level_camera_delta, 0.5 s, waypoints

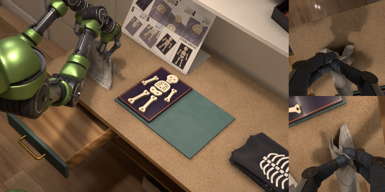R -48 1298 1425, 0 100 0, -86 0 -51, 0, tips 0 10 138, 12 20 145, -12 23 145. L -160 1302 1541, 0 100 0, 90 0 44, 0, tips 0 -1 140, 12 -10 146, -12 -13 144. Base. Camera 2248, 5 73 68, 100 -7 0

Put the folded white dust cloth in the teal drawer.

R472452423500499500500t500513490i500481493m500485495 L464451419499518500500t500484490i500522489m500512495 B500500500
